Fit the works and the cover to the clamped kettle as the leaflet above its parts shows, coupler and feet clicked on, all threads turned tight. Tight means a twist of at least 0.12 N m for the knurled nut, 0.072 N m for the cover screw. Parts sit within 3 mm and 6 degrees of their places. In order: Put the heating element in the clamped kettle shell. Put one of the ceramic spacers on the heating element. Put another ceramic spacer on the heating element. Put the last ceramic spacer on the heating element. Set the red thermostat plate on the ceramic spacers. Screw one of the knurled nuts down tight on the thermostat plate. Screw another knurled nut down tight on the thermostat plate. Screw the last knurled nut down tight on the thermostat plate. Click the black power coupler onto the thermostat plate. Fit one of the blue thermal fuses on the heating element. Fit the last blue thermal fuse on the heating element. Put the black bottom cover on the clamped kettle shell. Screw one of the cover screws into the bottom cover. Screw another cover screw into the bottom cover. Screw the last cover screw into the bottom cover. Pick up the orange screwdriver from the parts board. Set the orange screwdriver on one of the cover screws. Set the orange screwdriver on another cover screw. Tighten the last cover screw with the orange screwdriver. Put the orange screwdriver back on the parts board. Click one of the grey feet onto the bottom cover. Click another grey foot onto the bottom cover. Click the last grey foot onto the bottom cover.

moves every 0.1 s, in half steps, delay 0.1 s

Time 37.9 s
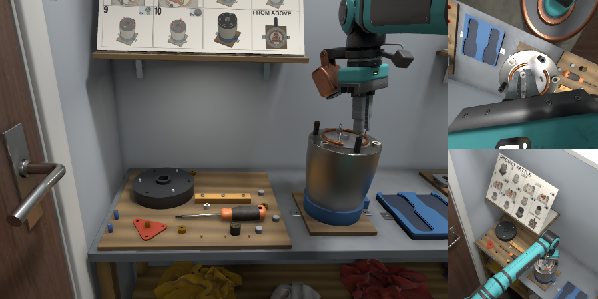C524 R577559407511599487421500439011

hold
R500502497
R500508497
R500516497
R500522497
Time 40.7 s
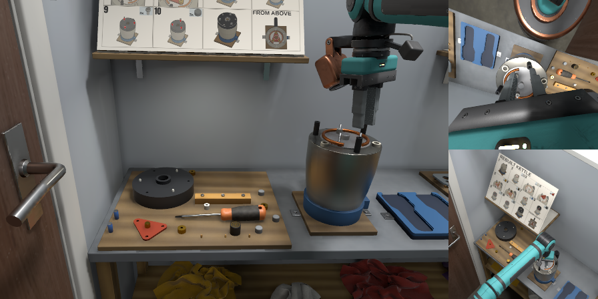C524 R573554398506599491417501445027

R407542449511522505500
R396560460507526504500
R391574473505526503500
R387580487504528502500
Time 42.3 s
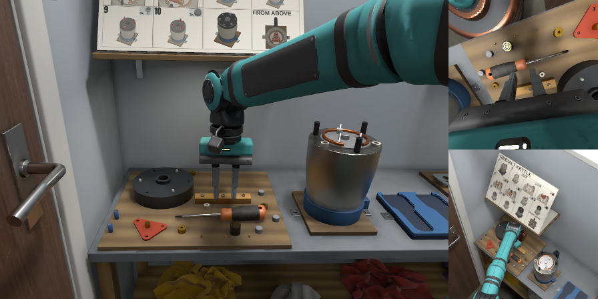C524 R505600404501599487400501504027

R454530531492512502500
R472520520
R487510509498504502500
R494502503
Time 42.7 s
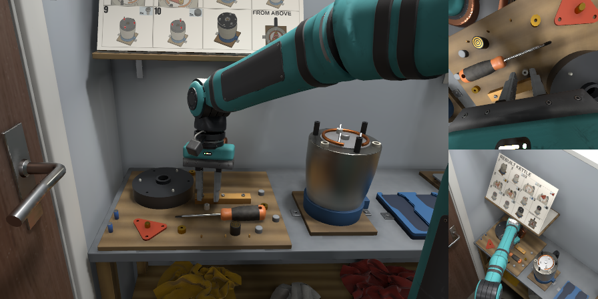C524 R496605410499598483401501511027

hold
hold
R502502498
R502508498
R502514498
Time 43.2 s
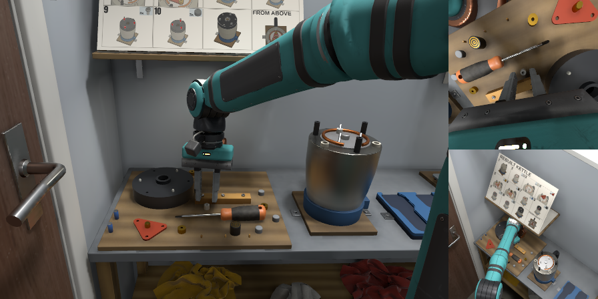C524 R496606410498598483401500512027

R502518498
R502518498
R502514498
R502508498
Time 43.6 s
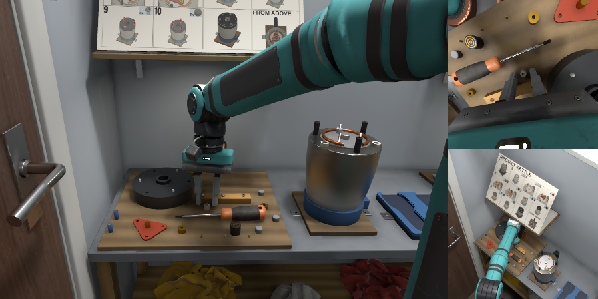C524 R496609410498598483401500512027

hold
hold
R502498498500500500481
hold
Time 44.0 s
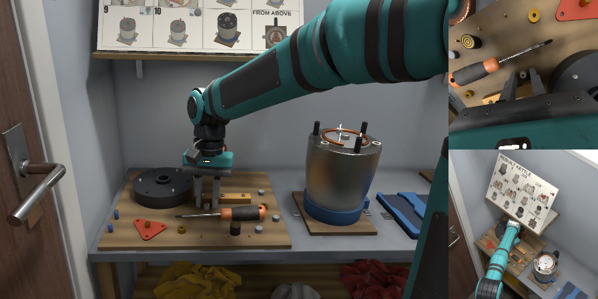C524 R496610410498598483401500512027

hold
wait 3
R500488498
R502478498
R513462488504502502500
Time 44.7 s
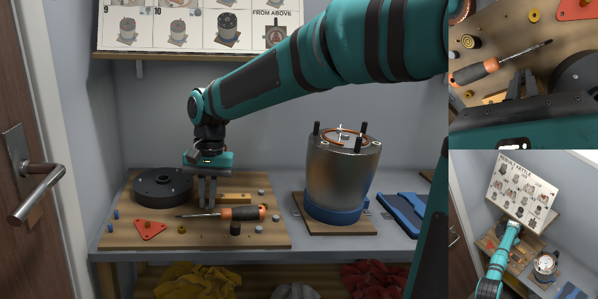C524 R496610410498598482401500512011

R527452477506506501500
R552444460510510501500
R572442448512514500500
R591438442510518501500
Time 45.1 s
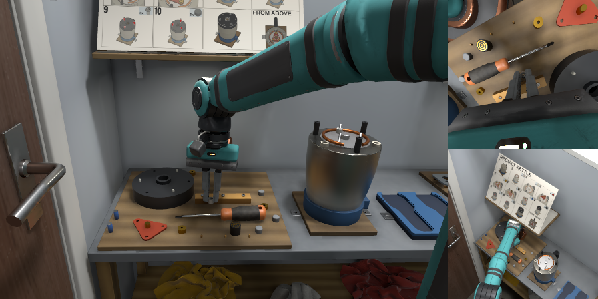C524 R500603407497599485401499514011

R600432441510520500500
R605426445508522500500
R607422449506520501500
R610418453504520501500
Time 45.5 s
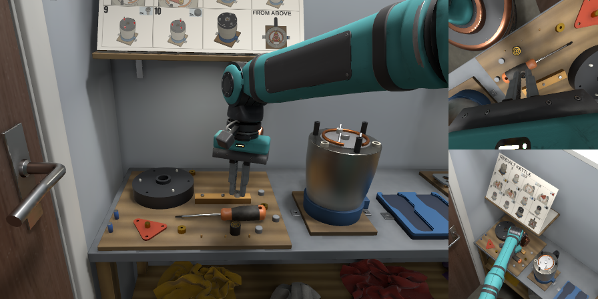C524 R515593398495600492403498525011

R609416460504520501500
R607412472504520499500
R605410484502518499500
R600408504497516499500
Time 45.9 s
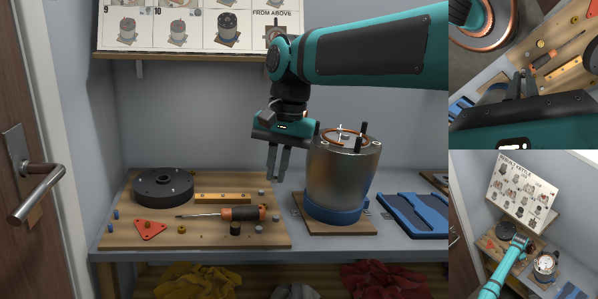C524 R533579391493600495407495536011

R595406521493514499500
R590408541490512498500
R586414555488512499500
R577428560487510500500
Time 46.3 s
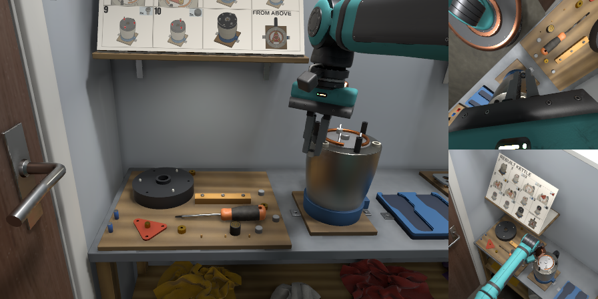C524 R549564393493600494411496545011

R571446558487508500500
R558472548489506501500
R549494539493506499500
R532510523496504500500
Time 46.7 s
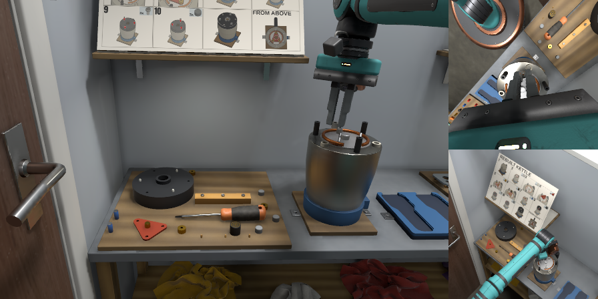C524 R562554403491599487413499550011

R518518511
R506514503
R502508499
hold
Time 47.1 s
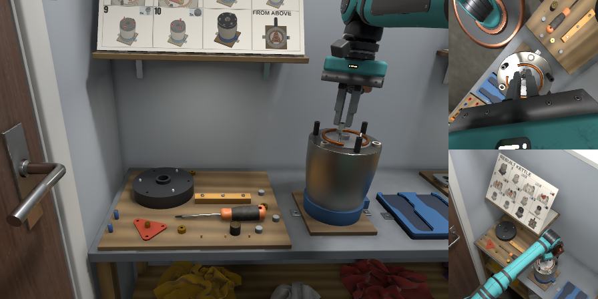C524 R566556406491598485414500551011

hold
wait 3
R499502498
R499504498
R499508498
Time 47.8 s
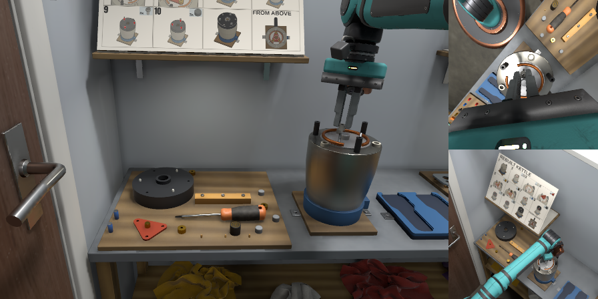C524 R566557406491598485414500551011

R499508498
R499510498
R499508498
R501506497
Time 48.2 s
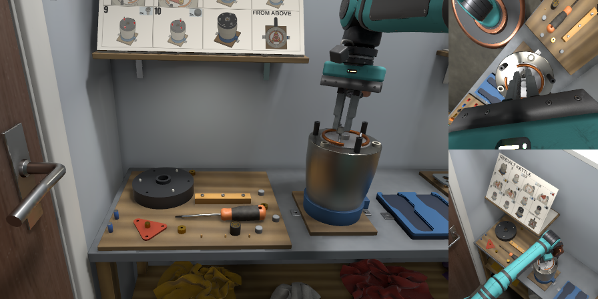C524 R566559406491598485414500551011

hold
hold
hold
R499502498
R499508498
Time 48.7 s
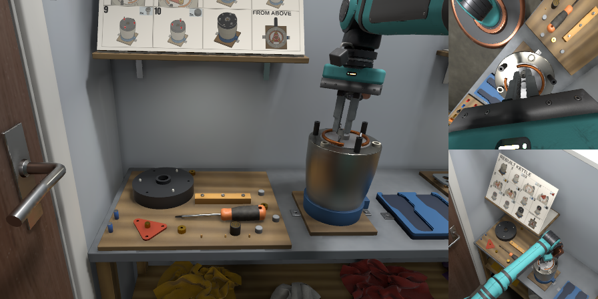C524 R566560406491598485414500551011

R499516498
R499522498
R500522500
R500516500
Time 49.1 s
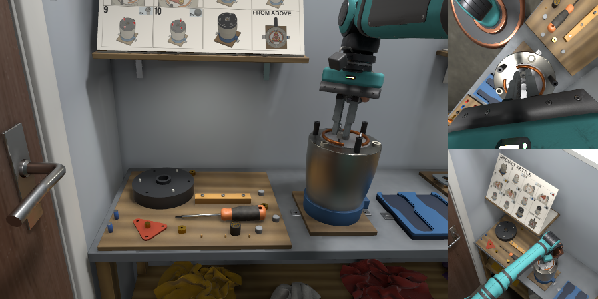C524 R566562406491598485414500551011

R501508497
hold
R501500497
hold
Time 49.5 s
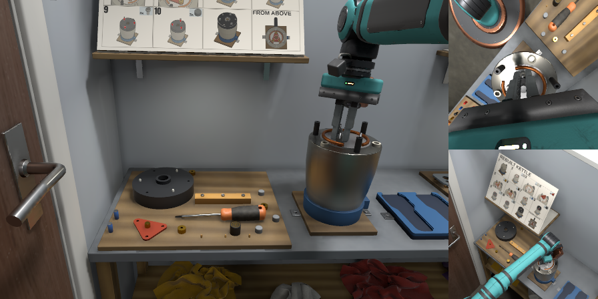C524 R566564406491598485414500551011

hold
R499500498500500500508
hold
hold
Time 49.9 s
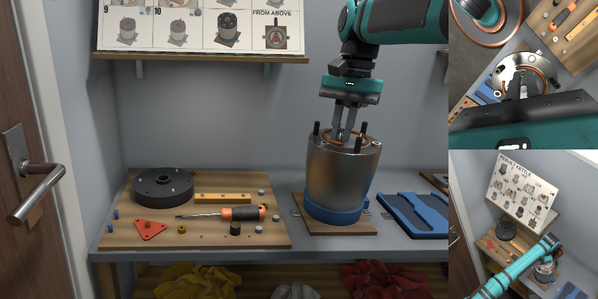C524 R566564406491598485414500551019

R499500498
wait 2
R499492498
R499482498
R499464498
